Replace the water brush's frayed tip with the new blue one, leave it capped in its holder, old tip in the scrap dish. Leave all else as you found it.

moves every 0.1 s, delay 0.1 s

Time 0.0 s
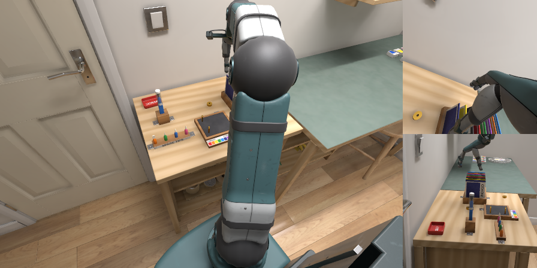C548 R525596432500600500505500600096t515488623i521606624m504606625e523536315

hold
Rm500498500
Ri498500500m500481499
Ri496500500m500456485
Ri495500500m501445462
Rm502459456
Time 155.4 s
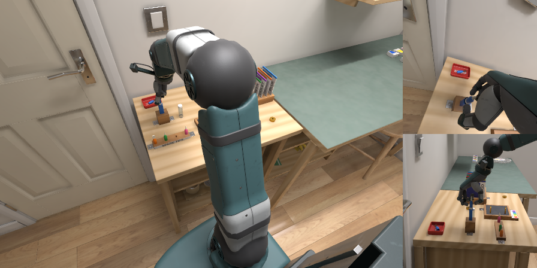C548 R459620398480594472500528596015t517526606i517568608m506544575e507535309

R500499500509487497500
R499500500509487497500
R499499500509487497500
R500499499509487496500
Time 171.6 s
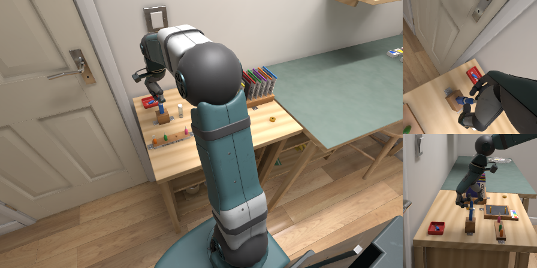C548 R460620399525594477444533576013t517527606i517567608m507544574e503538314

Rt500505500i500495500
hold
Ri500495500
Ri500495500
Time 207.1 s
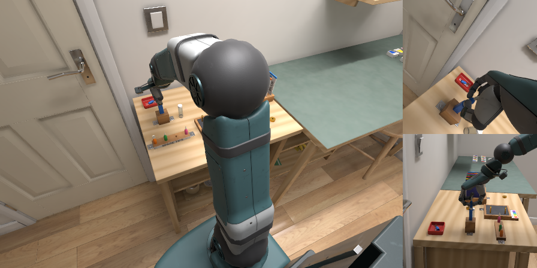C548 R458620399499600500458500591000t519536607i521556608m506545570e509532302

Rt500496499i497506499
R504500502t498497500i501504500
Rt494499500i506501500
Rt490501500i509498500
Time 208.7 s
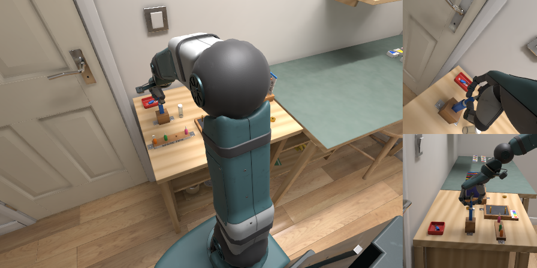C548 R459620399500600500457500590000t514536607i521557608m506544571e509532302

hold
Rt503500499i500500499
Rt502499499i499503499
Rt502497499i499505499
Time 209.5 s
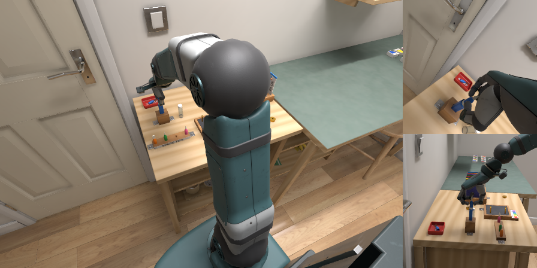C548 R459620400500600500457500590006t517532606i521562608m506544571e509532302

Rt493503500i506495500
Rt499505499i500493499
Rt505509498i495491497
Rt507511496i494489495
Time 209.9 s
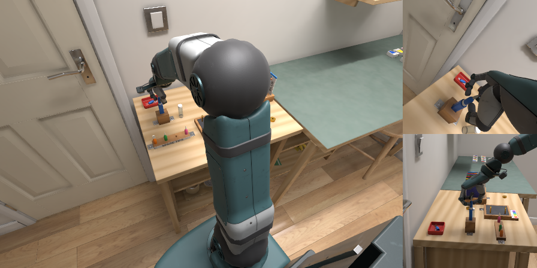C548 R459620400500600500457500591000t509536606i527556607m506544571e509532302

Rt508507497i496492496
hold
Ri495493495
Rt506507496i494493495
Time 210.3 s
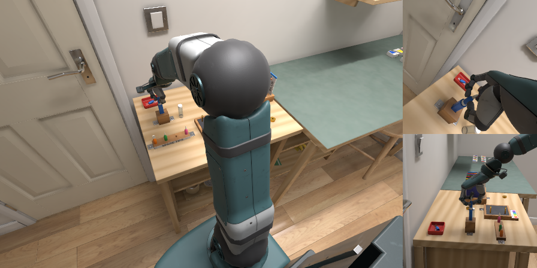C548 R459620400500600500457500591000t512537606i527554608m506544571e509532302

Rt507508496
Rt508508495
Ri498492495
Rt506509495
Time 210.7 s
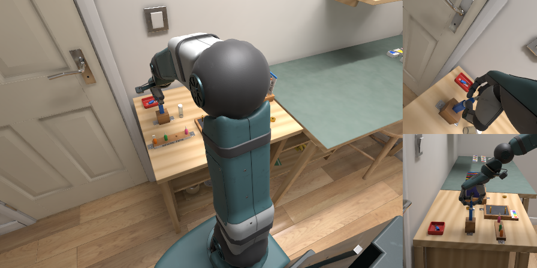C548 R459620399500600500457500590000t516535607i521556608m506545571e509532302

hold
Rt501499499i499502499
Rt498496500i499505500
Ri499506500
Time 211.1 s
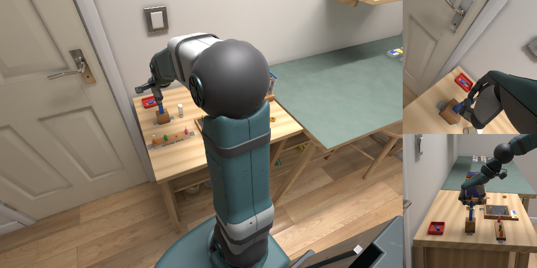C548 R458620399500600500457500591000t522537606i519557608m506544570e509532302

Rt495497500i502504500
Rt492499500i507501500
Rt489501500i509497500
Rt491502500i508496500
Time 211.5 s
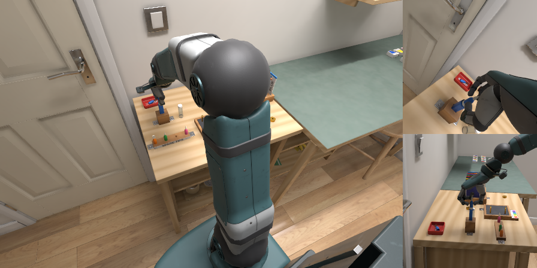C548 R459620400500600500457500591006t514532606i523562608m506544571e509532302

Rt496504499i502494499
R500499500t503508498i497492497
Rt507511497i494489496
Rt508508498
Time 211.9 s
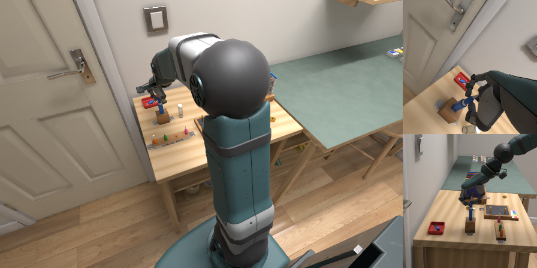C548 R459620400500600500457500591000t509536605i527555607m506544571e509532302

hold
Rt507507496i495493495
Rt507507495
Rt508508495
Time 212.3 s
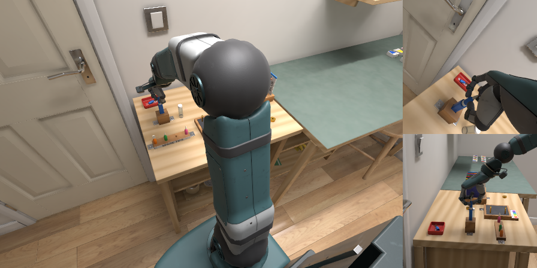C548 R459620399500600500457500590000t512536607i524556608m506544571e509532302

hold
Rt506509495
hold
Rt505510495
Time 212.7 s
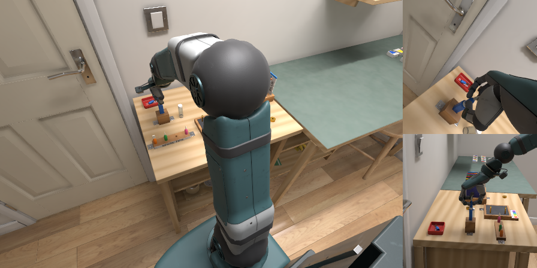C548 R459620399500600500457500590000t516535607i521556609m506544571e509532302

Rt502498499i497502499
Ri496505499
Rt500496500i497506500
Rt498497500i500504500
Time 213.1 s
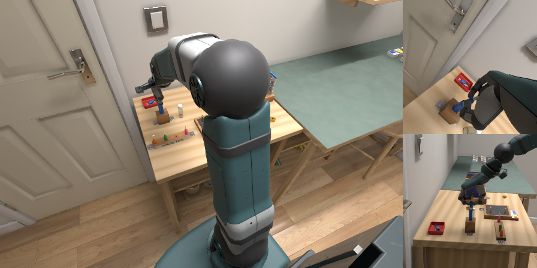C548 R459620399500600500457500591003t520534606i518559608m506544571e509532302

Rt494498500i505501500
Rt490500500i509498500
Rt489502501i509496500
Rt494503500i505495499
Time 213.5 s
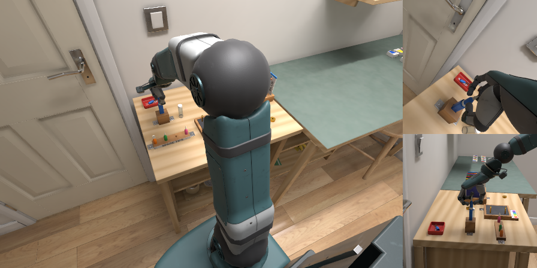C548 R459620400500600500457500590006t514532606i523561608m507544571e509532302

Rt501507499i499493498
Rt506510497i494490496
Rt507511496i494490495
R500499500t507507497i496492496
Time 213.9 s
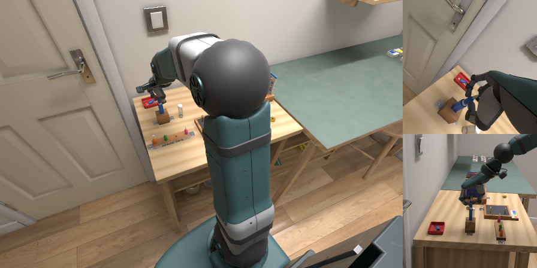C548 R459620400500600500457500590000t510537606i526555607m507544571e509532302

hold
Rt507507496i495492495
hold
hold
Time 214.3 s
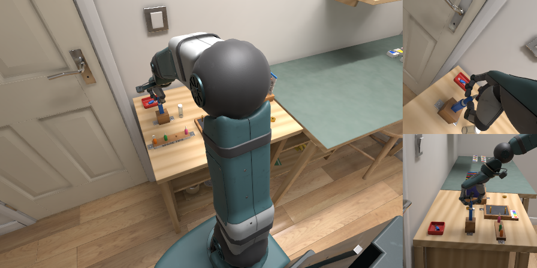C548 R459619400500600500457500591000t512537607i527555608m506544571e509532302

Rt507507496i495492495
hold
Rt507508495
Ri496492494
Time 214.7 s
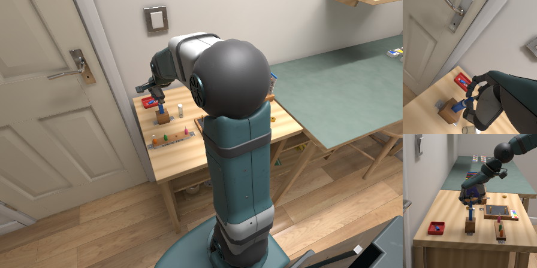C548 R459619399500600500457500590000t514537607i524556608m506544571e509532302

Rt500497499i497503499
Rt499496499i498506499
Ri502504499
R502500501t496498500i504502500
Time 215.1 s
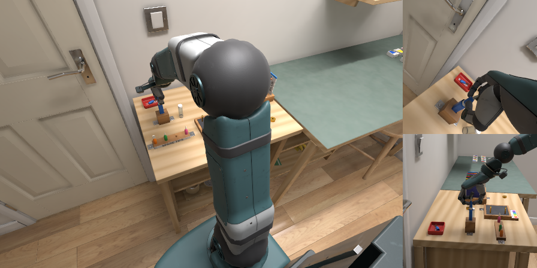C548 R459619399500600500457500590004t516534606i521560607m506544571e509532302

Rt494500500i506499500
Rt492501501i506497500
Rt495502501i504496500
Rt500504500i500495499
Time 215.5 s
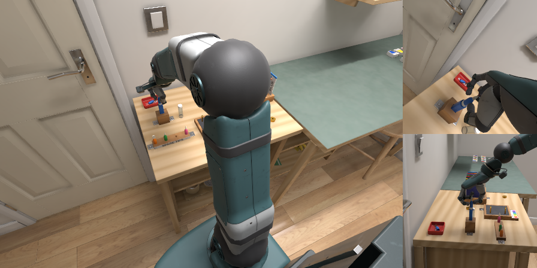C548 R459620400500600500457500590004t510533606i527560608m506544571e509532302

Rt505508498i496491497
Rt507511496i494489495
Rt507507497i495492496
hold
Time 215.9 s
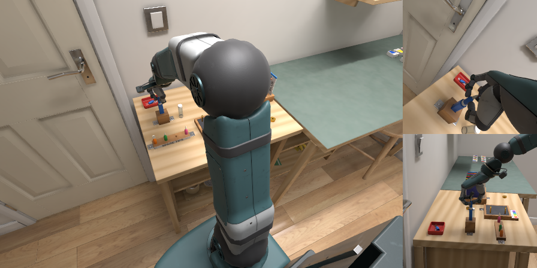C548 R459619400500600500457500591000t510537606i527554607m506544571e509532302

hold
Rt506507497
hold
hold
Rt507507496
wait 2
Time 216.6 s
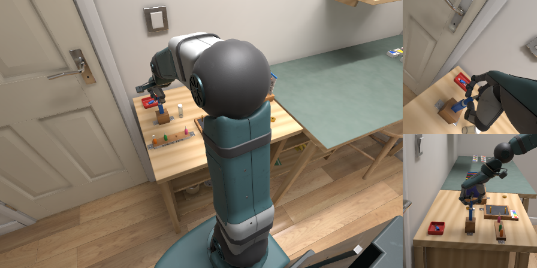C548 R459619400500600500457500590000t512537606i526555607m506544571e509532302

Rt500498500i498502500
Rt498498499i500505500
Rt497497500i501505500
Rt497498500
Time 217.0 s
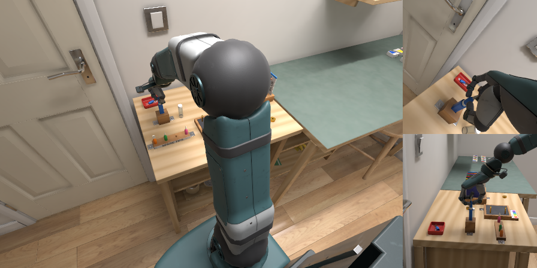C548 R459619400500600500457500590001t513535606i525557607m506544571e509532302

Rt496499500i502501500
Ri503499500
R500499500t497501500
Rt500502500i500497500
